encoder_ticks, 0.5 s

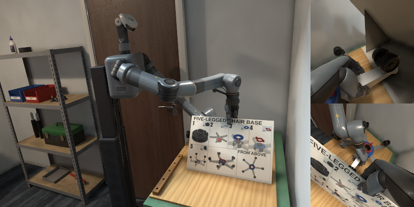R joints 61 37 -57 75 73 -84 -31, 628 -155 1078, -13 -49 -86, 21 84 -50, 0, tips 17 40 123, 24 53 125, 6 53 124, -14 43 56. L joints 37 13 -61 59 20 -33 55, 618 -42 874, -6 -24 -97, -97 24 0, 29, tips 17 -23 123, 25 -68 124, 6 -69 125, -14 -43 56. Torso joints 855. Base. Camera 492 -1315 1545, -21 94 -28, 98 18 -10
2740,2472,1401,2904,2883,1087,1695,0,17,40,123,24,53,125,6,53,124,-14,43,56,2466,2195,1349,2721,2273,1668,2673,29,17,-23,123,25,-68,124,6,-69,125,-14,-43,56,855,0,0,2048

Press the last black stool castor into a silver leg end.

2767,2413,1390,2852,2871,1092,1707,0,24,79,100,22,27,110,6,38,115,-14,43,56,2463,2202,1351,2736,2269,1660,2676,14,20,-51,114,25,-54,120,6,-55,119,-13,-43,56,856,0,0,2048
